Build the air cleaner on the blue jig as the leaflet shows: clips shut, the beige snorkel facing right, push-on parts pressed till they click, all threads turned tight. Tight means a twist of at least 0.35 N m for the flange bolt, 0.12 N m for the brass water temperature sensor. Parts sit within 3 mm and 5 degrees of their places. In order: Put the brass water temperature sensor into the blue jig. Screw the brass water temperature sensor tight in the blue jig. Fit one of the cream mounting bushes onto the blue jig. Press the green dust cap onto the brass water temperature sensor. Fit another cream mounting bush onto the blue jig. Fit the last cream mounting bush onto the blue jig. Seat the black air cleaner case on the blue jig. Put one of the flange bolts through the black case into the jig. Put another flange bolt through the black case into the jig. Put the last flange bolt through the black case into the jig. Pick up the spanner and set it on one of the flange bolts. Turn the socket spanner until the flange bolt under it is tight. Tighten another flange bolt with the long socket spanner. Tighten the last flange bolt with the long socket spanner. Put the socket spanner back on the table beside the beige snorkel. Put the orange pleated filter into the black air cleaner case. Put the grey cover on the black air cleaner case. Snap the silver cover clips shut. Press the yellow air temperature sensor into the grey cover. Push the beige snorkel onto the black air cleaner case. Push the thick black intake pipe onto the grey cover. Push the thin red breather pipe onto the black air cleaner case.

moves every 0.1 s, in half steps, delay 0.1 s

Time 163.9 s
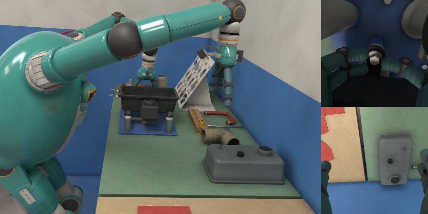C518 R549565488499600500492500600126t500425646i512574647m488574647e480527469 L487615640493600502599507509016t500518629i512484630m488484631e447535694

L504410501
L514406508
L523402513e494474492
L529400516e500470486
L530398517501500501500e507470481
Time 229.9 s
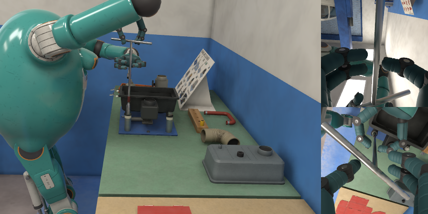C518 R474544586500600500590500543040t500471645i512528647m488528647e489503515 L473569584505499400600500505018t500518629i512483630m488483631e423573699

R506500500500620500500
R504500498500620500500e480468489
R500500500500500500500 L500500500
hold
hold
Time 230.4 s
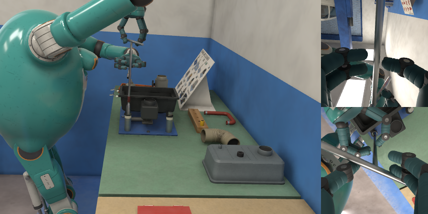C518 R475544586499600500590501457042t500470646i512528647m488530647e485497513 L473569584505499400600500505018t500518629i512483630m488483631e423573700

hold
hold
R500500500500502500500
R501500501500514500500
R503500500500528500500
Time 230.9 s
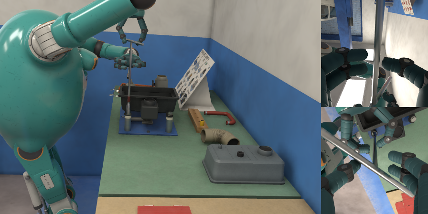C518 R475544586499600500598501478040t500471645i512528647m488528647e486498514 L473569584505499400600500505018t500518629i512483630m488483631e423573700

R501500499500534500500
R501500499500534500500
R501500499500532500500
R501500499500532500500
R501500499500522500500
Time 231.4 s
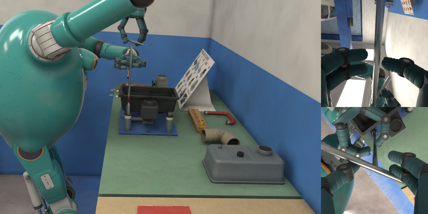C518 R475544586499600500588501452042t500470646i512528647m488530647e485497513 L473569584505499400600500505018t500518629i512483630m488483631e423573700

hold
Rm500496499
R501498501t500503500m500495499
hold
Rm500494499
Rt500504499m500494498 Lt500495500i500504500m500504500
Rm500493498 L503500500501500501500t500494500i500505500m500505500
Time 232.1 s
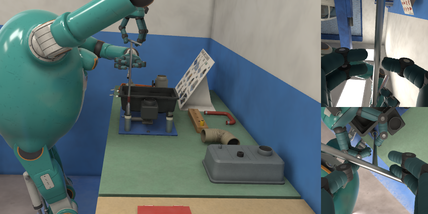C518 R475544586499600500584501445043t500469646i512528647m488530647e485497513 L473569584505499400600500505018t500518629i512483630m488483631e423573700

Rt500505499 L506502497m500505500
Rm500493498 Lt500496500i500505500m500505500
Rm500492498 Li500505500m500505500
Rt500505499 Lt500502500i500505500m500505500
Rt500506499 Lt500498498i500503498m500503498
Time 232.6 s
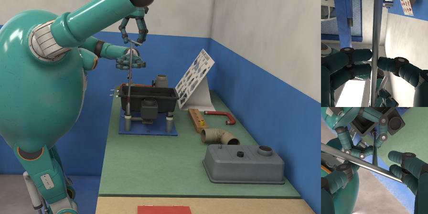C518 R475544586499600501584501446042t500469646i512528647m488530647e485497513 L474569583505500400600500505006t500512630i512489631m488489631e424573699

Rm500491498 Lt500488491i500509493m500510493
Lt500480485i500515489m500515489
Rt500506499 Lt500479484i500516489m500517488
Rm500490497 Lt500479485i500517490m500518489
Li500518489
Rm500489497 Lm500519488
R500498500499498499500t500504499i500503500m500492498 Lt500480484
